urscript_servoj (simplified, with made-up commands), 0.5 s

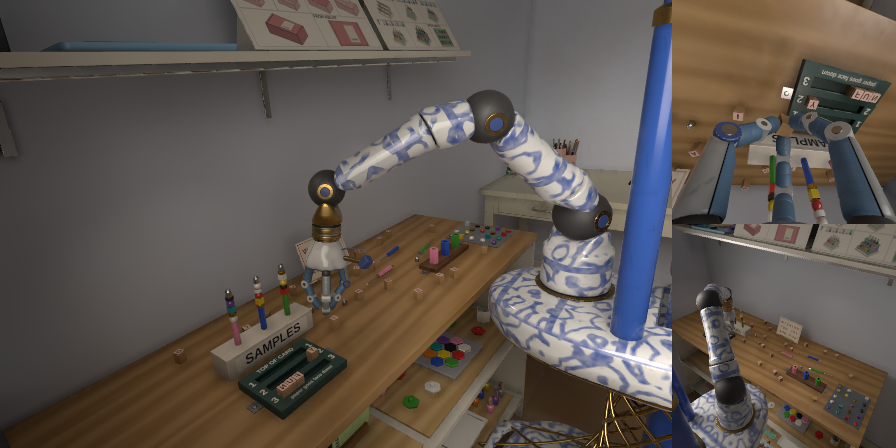R joints -60 41 -20 78 18 58 -36, 437 434 108, 4 11 -99, 29 95 12, 15, tips 0 -14 145, 14 7 146, -15 8 146. Torso joints 475. Base. Camera -112 971 546, 64 -70 -32, -75 -65 -9
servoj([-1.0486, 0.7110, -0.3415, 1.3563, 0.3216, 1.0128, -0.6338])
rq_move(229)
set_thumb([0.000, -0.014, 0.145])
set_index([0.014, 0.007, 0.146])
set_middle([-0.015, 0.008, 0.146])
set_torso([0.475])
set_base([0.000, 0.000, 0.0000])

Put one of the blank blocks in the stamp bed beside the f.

servoj([-1.1429, 0.9209, -0.2705, 1.0597, 0.3169, 1.0793, -0.6942])
rq_move(254)
set_thumb([0.000, -0.011, 0.144])
set_index([0.003, 0.004, 0.141])
set_middle([-0.003, 0.005, 0.141])
set_base([0.000, 0.000, -0.0001])
